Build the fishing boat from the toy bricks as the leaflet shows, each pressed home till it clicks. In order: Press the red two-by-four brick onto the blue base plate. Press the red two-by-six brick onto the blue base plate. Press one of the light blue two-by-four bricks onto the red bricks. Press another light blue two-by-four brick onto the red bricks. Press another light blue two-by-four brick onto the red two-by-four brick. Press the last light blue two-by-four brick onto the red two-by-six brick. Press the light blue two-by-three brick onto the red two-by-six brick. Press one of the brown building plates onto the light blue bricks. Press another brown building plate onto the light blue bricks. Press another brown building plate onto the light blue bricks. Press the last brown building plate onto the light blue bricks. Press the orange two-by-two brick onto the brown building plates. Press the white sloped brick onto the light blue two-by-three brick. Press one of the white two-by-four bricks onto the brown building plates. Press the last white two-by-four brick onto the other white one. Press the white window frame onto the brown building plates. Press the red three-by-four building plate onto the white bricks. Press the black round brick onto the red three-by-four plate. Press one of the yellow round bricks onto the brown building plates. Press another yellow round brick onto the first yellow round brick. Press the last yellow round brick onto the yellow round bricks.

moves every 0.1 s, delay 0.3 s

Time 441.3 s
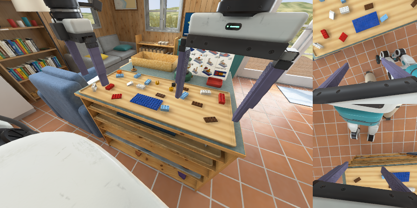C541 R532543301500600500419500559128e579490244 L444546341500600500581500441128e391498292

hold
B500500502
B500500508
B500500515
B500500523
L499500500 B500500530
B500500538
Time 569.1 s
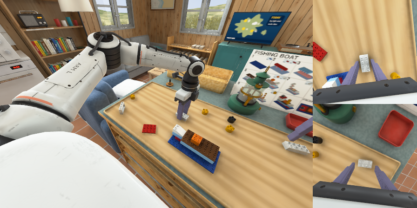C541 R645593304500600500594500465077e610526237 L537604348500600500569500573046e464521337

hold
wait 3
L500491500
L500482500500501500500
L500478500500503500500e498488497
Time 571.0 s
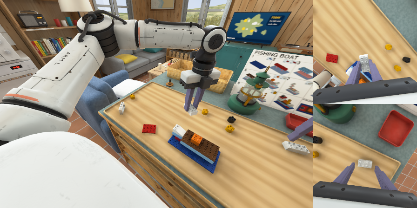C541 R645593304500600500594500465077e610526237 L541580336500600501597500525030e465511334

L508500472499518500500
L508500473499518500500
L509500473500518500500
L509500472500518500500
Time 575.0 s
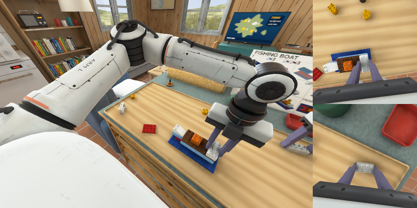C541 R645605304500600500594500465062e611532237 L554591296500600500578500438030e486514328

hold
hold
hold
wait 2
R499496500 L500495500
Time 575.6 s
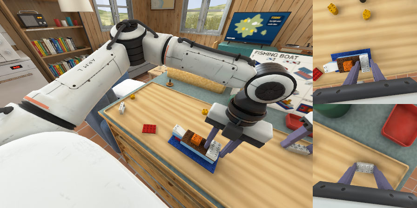C541 R645605304500600500594500465062e611532237 L554591296500600500578500438041e486514328

R498490500 L500486500
R490485499500496500500 L495478503500501500536
R476483498500490500500 L488474508500504500500
R465483497500486500500 L477477515500507500500
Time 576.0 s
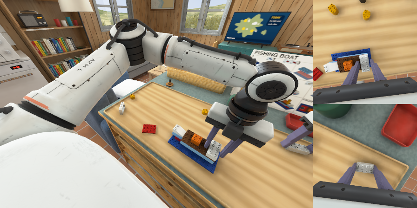C541 R644604304500600500594500465062e611531237 L554590296500600500578500438041e486514328

R459485496500484500500 L465486522500509500500
R456488496499482501500 L459494526500510500500e455500515
R455490496499482501500 L457500528500510501500e453503513
R456490496500483501500 L456503528500511501500e453508510
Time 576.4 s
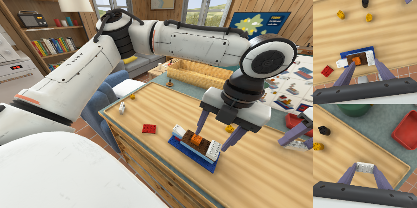C541 R633597304501600501598499481062e614525231 L546580301500600500573500432077e479510330

R456491496500482501500e498489497 L456504528500511501500e452511508
R455491496499482501500 L457504528500510501500e452511504
R455491496499483501500 L456505528500510501500e452513501
R456491496499482501500 L456505528500511501500e453513497
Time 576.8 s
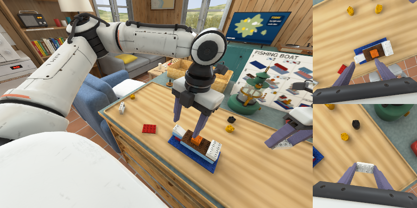C541 R614592302501600501600499508062e616520226 L527580313501600500561499421077e458512336

R456490497500482501500 L457505527501511501500
R456490497500483501500 L457504528501510501500
R456490496500483501500 L457504528500510501500
R456491496500482500500 L457504528500511501500
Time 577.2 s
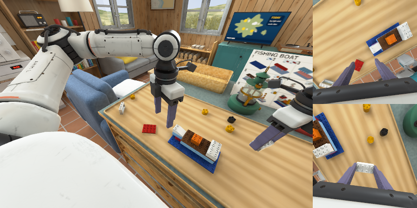C541 R594588300500600500594500535062e614515227 L507582325501600500547499412077e435518336

R456491496500482500500 L456504528500511501500
R457492496499483500500 L456504528501510500500
R457494497499483501500 L457505528501510500500
R462497497500485501500 L457505528501511501500
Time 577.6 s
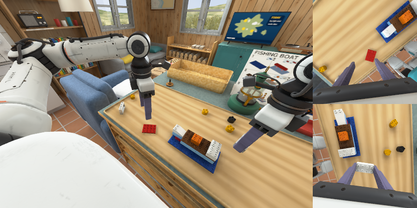C541 R574583298501600501581499559062e611512231 L488583338500600500532499405077e416525331

R472501497500490501500 L457504528500511501500
R483505498500494501500 L459504526500510501500
R492508500e497499503 L463504524501509501500
R498507500e498499502 L471503519501508501500
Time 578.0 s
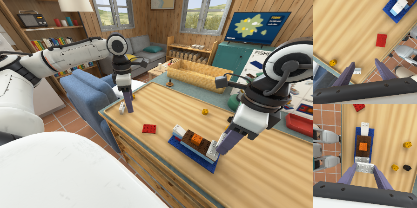C541 R557581296500600500564500576062e605510237 L469586350501600500516500401077e402532322

L481502513501505500500
L490501507500502500500
L496500503500501501500
hold
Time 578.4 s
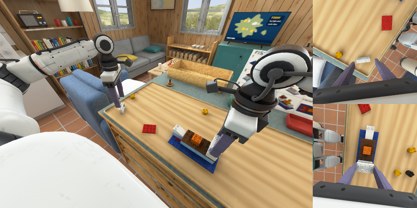C541 R553584296500600500562500579062e603510240 L454587359500600500503500400077e395535316

hold
hold
hold
R500504500 L500506500
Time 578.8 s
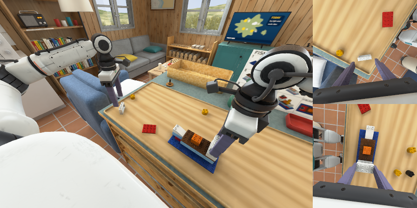C541 R554584296499600500562500579062e603510239 L452587360500600500502500400077e394535315

R500507499500500499500 L500513500
R500507500 L500521500
R499505501 L500527500
R500502500 L500525500
R501501498 L500519500
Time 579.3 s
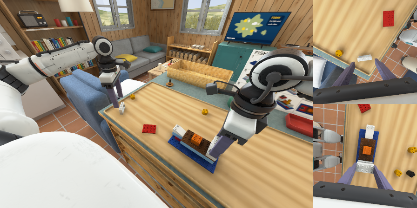C541 R554586296500600500562500579062e603511240 L452590361500600500502500400077e394536315

R501501499 L500513500
R501501500 L500508500501500499470
L500504500
R500502500
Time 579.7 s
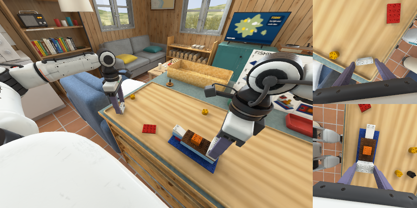C541 R554587296500600500562500579062e603511240 L452601360499600500502500400077e393537314

R500509500
R500515500
R500516500
R500512500
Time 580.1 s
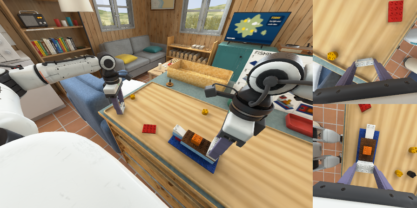C541 R554587296500600500562500579062e604511240 L452603361500600500502500400063e393537314

R500507500
R500502500
R500501500
hold
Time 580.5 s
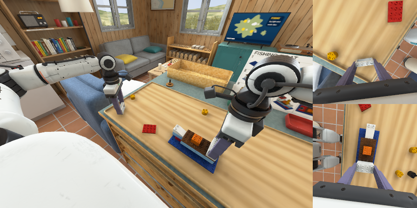C541 R554588296500600500562500579062e604512241 L452603361500600501502501400062e393537314

hold
R500501500500500500511
hold
hold
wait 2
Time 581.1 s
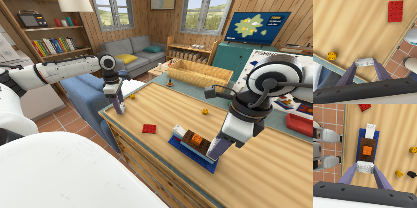C541 R554588296500600500562500579062e604512240 L452603360500600500502500400062e393537313

hold
R500495500 L500496499
R500488500 L502489499
R503481503500501500500 L510483494500502500500
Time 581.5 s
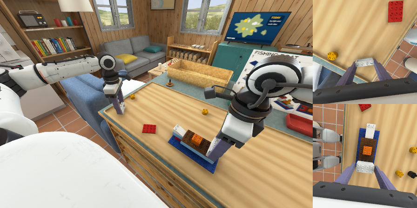C541 R554588296500600500562500579073e604512240 L452603360500600500502500400062e393537313

R506476507501504500500 L523481486500505501500
R514479514502507501472 L533483479500507501500
R524488523503509501500e501499498 L539486475499508500500e517489516
R530498529503511501500e501504501 L542489473499509499500
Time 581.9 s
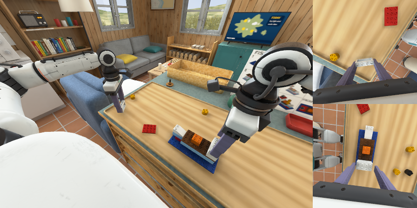C541 R554582296500600500563500578073e603510239 L455597358500600501500501400062e393537314

R532507533503513502500e501509504 L543490473500509500500
R533512534504513502500 L543491473499509500500
R534514534504513501500 L544491473499509499500
R534514534504513501500 L543492472499509499500
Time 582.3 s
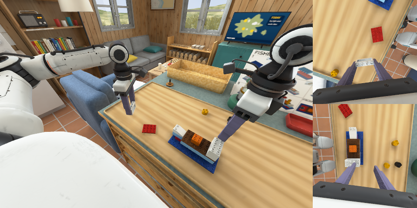C541 R565577307498600504574498567059e603509239 L473591347500600501487501401062e401532321

R534515534505513501500 L543491472499509499500
R534515534505513502500 L543491473500509499500e541485515
R533515534504513502500 L543491473500509499500e543483512
R531514532504512502500 L543491473499509499500e545484509
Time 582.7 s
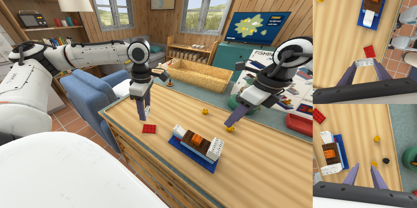C541 R580583322497599510586498551045e603515243 L492587335499600500473500404062e415527330

R528512529504510502500 L543491473499509500500
R522509523503508501500 L543491473500509499500
R514507515502506500500 L543491473500509499500
R507504509502503500500 L543492473500509499500e548489496
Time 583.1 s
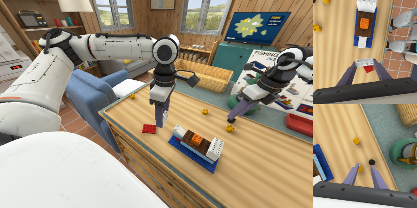C541 R594590336495599515594500533045e598523250 L511583323500600500460500408062e435520336

L543493473500509499500e548490492
L542496473500509499500e546494490
L540502475499509499500e543498489
L531509481500507499500
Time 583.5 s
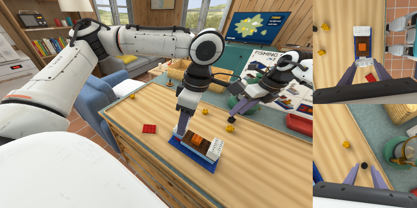C541 R600592342494598518596501526045e591528256 L531579311500600501448500415062e457515336

L517516489500503499500
L507517496
L502514499
L500508499
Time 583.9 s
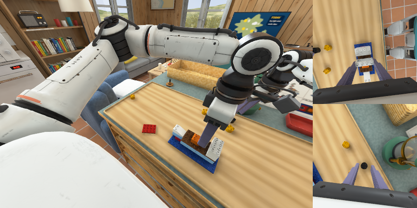C541 R599592342495598518596500527045e591528256 L546581301500600500438500421062e476513332

L500503500
hold
hold
hold
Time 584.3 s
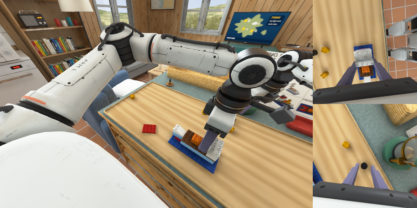C541 R599592342495598518596500527045e592528255 L547586301500600500438500421062e478516332

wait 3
L501504499
L503507498500501500500
L503507498
L502505499
L500502501
hold
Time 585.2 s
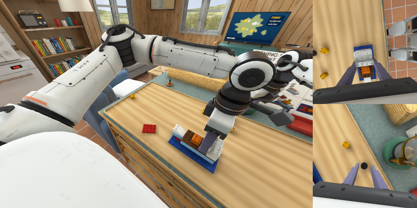C541 R599592342495598518596500527045e592528255 L547588300500600500438500422062e479517332

L499501501
L498501500
L499501500
L500502500
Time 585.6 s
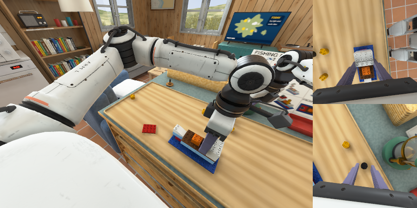C541 R599592342495598518596500527045e592528256 L548589300501600500438500422062e479518332

L500507500
L500513500
L500513500
L500511500
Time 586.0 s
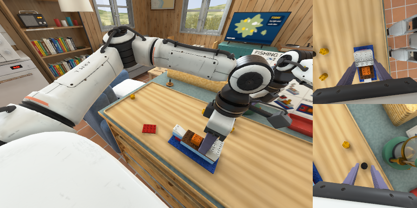C541 R599592342495598518596500527045e592528256 L548589300501600500438500422062e479518332

L500506500
L500502500
L500501500
hold
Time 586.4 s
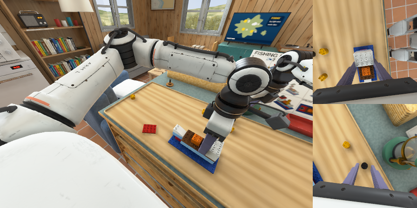C541 R600592342495598519596500527045e592528256 L548590301501600500438501422063e480519333

hold
hold
L500501500500500501511
hold
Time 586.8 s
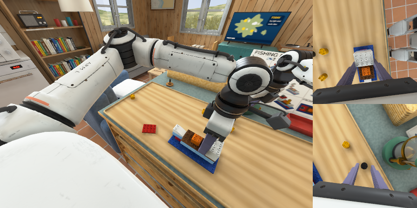C541 R599592342495598518596500527045e592528256 L548590300501600500438501422062e479519332

hold
hold
hold
hold
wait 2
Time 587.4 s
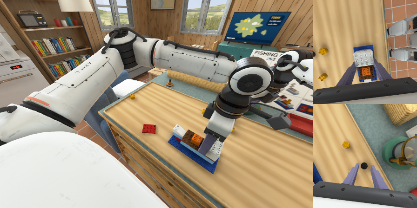C541 R599592342495598518596500527045e592528256 L548590300500600500438500422062e480519332

L500498500
L501490500
L500481500500499499500e497488498
L496473502500497500500e493484498
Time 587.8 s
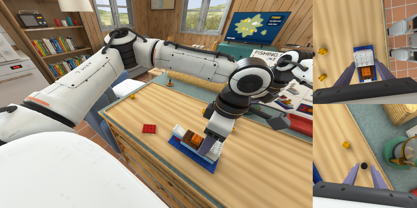C541 R599592342495598518596500527045e592528255 L548590300500600500438500422073e480519332

L490471505500494500472e489485499
L478484511500490500500e477492505
L465499517500488500500e464500511
L458509521500487500500e456505512
